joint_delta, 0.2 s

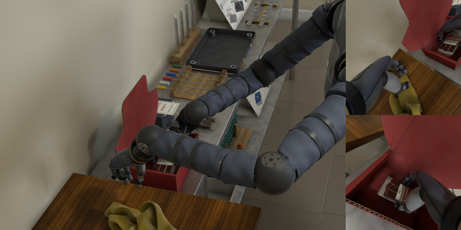R joints 46 -1 -61 68 5 -79 68, 610 40 36, 1 0 -100, 98 -18 1, 60, tips 15 10 124, 24 84 125, 6 85 125, -10 43 56, -22 42 51. L joints 70 52 -73 79 82 -52 -7, 649 289 168, 0 0 -100, -86 51 0, 23, tips 15 -28 124, 24 -65 126, 6 -65 125, -10 -40 67, -22 -39 60. Torso joints 743. Camera 293 1419 1182, 16 -81 -57, -99 -15 -7

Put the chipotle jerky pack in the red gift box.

R499500500498501501499509t500494500i500506500m500506500r500500501l500500500 L500500500500500500500500t500500500i499500500m500500500r500500500l500500500
